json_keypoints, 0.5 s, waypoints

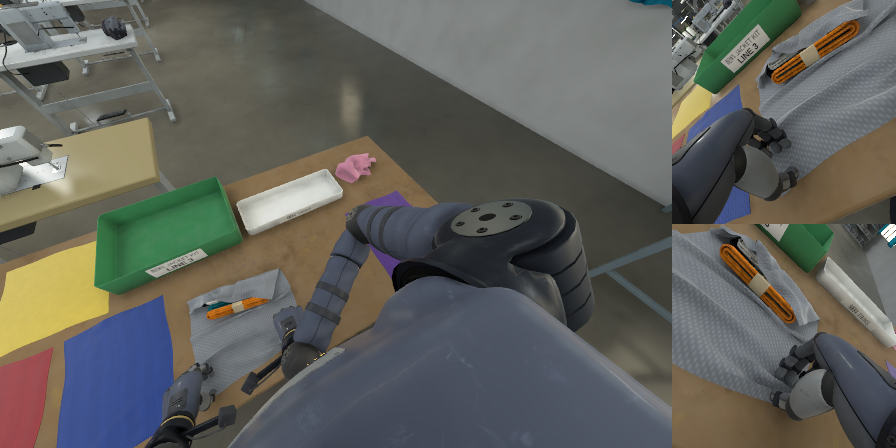R 267 -13 15, 0 0 -100, 98 -17 0, 15, tips 15 33 124, 21 62 125, 4 63 125, -12 58 122, -28 60 110. L 288 207 14, 4 -1 -100, -98 18 -4, 27, tips 16 -30 123, 21 -71 125, 4 -73 125, -13 -70 121, -28 -72 109. Base. Head -40 56. Camera 105 -46 699, 43 -36 -83, -64 -77 0
{"right": {"points": [267.4, -13.2, 134.7, 250.1, -9.9, 14.7, 284.5, -16.0, 14.6], "thumb": [15.1, 32.6, 124.1], "index": [21.1, 61.9, 124.7], "middle": [4.4, 63.2, 125.1], "ring": [-12.4, 58.0, 121.9], "little": [-27.9, 59.7, 109.6]}, "left": {"points": [283.8, 208.4, 133.9, 265.5, 211.4, 13.1, 311.3, 203.1, 15.0], "thumb": [15.5, -30.2, 122.7], "index": [20.9, -71.0, 125.3], "middle": [3.9, -72.6, 125.3], "ring": [-12.5, -70.5, 121.5], "little": [-27.6, -72.3, 109.3]}, "base": [0.0, 0.0, 0.000], "head": [-0.695, 0.976]}

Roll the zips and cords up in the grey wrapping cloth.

{"right": {"points": [267.1, -13.0, 133.2, 249.1, -9.6, 13.3, 285.0, -16.0, 13.2], "thumb": [15.1, 31.7, 124.0], "index": [21.1, 61.3, 124.5], "middle": [4.4, 63.3, 125.3], "ring": [-12.4, 57.9, 121.9], "little": [-27.9, 59.1, 109.6]}, "left": {"points": [277.4, 210.0, 130.5, 268.9, 211.3, 10.1, 294.4, 206.7, 11.1], "thumb": [16.4, -43.7, 120.2], "index": [20.9, -60.2, 123.4], "middle": [3.9, -66.1, 124.5], "ring": [-12.5, -64.5, 121.4], "little": [-27.7, -67.0, 109.3]}}
